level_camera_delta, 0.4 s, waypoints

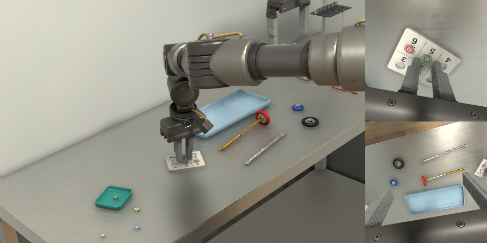R 229 516 1461, 0 100 0, -73 0 -69, 110. L -54 803 1382, -6 99 11, -88 0 -48, 19. Camera 829, -3 45 89, 100 7 0

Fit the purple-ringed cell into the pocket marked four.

R500500500 L495492529500500500500
